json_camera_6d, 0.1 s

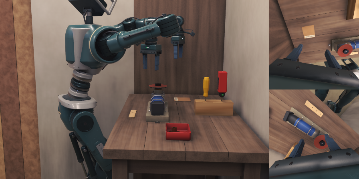R 85 -116 1736, 1 98 19, -70 -13 70, 70. L 264 -202 1999, 1 98 18, -45 16 -88, 78. Base. Camera 448, 0 -98 -18
{"right": {"position": [0.085, -0.116, 1.736], "rotation": [-0.717, 0.140, -0.682, -0.697, -0.133, 0.705], "gripper": 0.070}, "left": {"position": [0.264, -0.202, 1.999], "rotation": [0.895, 0.071, -0.441, -0.446, 0.163, -0.880], "gripper": 0.078}, "base": [0.000, 0.000, 0.000]}

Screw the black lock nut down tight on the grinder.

{"right": {"position": [0.084, -0.115, 1.733], "rotation": [-0.694, 0.140, -0.706, -0.720, -0.126, 0.682], "gripper": 0.070}, "left": {"position": [0.264, -0.202, 1.999], "rotation": [0.895, 0.071, -0.441, -0.446, 0.163, -0.880], "gripper": 0.078}, "base": [0.000, 0.000, 0.000]}
